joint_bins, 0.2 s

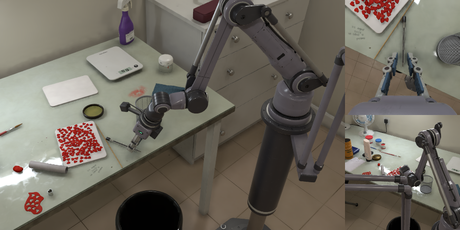R joints -15 45 163 -15 70 -142, 484 73 33, 40 -14 -90, -34 -94 0, 25. Camera 282 922 917, 7 -75 -66, -99 -11 2

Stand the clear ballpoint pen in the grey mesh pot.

128 131 130 128 128 128 60
